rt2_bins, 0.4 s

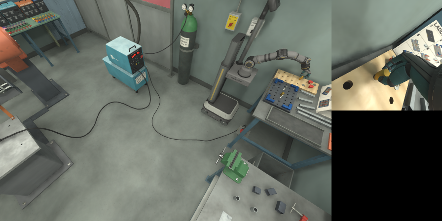R 591 269 242, 0 0 -100, 97 25 1, 17, tips 13 24 104, 18 54 106, 3 53 106. Base. Camera 150 -1578 1325, -36 43 -83, 78 62 -2

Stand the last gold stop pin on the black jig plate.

0 100 70 145 128 128 128 248 128 128 128 128 128 128 128 128 128 128 128 128
